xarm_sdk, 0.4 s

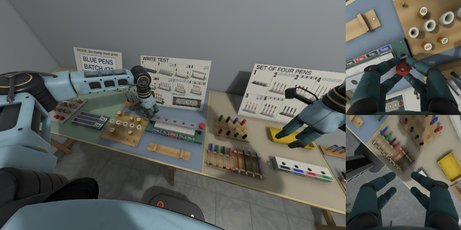R 391 -278 258, 0 0 -100, 76 -65 0, 30, tips 19 -23 131, 19 23 131, -19 24 131, -19 -23 131. L 480 242 102, 0 -1 -100, 37 93 0, 10, tips 19 13 131, 19 -14 131, -19 -8 130, -19 8 131. Base. Head 15 50. Camera 129 20 568, 62 17 -77, 26 -97 0
right.set_servo_cartesian([391.2, -278.1, 258.2, 179.9, 0.0, 49.6])
right.set_gripper_position(226)
right.move_thumb(18.5, -22.8, 131.2)
right.move_index(18.6, 23.2, 131.2)
right.move_middle(-18.6, 23.5, 131.0)
right.move_ring(-18.6, -23.5, 131.1)
left.set_servo_cartesian([479.5, 242.3, 101.5, -179.8, 0.2, 158.1])
left.set_gripper_position(78)
left.move_thumb(18.6, 12.7, 130.8)
left.move_index(18.6, -13.8, 130.9)
left.move_middle(-18.6, -8.4, 130.2)
left.move_ring(-18.6, 7.6, 130.6)
base.move(0.0, 0.0, 0.0)
head.move(15.1, 49.9)

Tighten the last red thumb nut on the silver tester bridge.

right.set_servo_cartesian([390.9, -278.2, 258.1, 179.9, 0.0, 49.6])
right.set_gripper_position(230)
right.move_thumb(18.6, -23.4, 131.8)
right.move_index(18.6, 23.8, 131.1)
right.move_middle(-18.6, 23.2, 130.9)
right.move_ring(-18.6, -23.2, 131.0)
left.set_servo_cartesian([478.6, 242.0, 101.5, -179.9, 0.1, 101.8])
left.set_gripper_position(3)
left.move_thumb(18.6, -0.8, 124.7)
left.move_index(18.6, 8.8, 120.4)
left.move_middle(-18.6, 10.8, 119.7)
left.move_ring(-18.6, -12.0, 119.1)
head.move(15.1, 49.8)
